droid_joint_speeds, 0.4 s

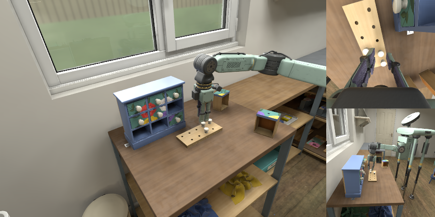R joints 21 94 -80 87 89 -101 10, 764 208 85, 7 -4 -100, 83 -55 8, 30. Torso joints 571. Base. Camera 425 839 528, 59 -65 -48, -77 -63 -10

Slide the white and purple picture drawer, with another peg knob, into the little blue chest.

[0.06, 0.01, -0.02, -0.05, 0.16, 0.03, -0.06, 0.75, -0.003, 0.000, 0.000, 0.000]
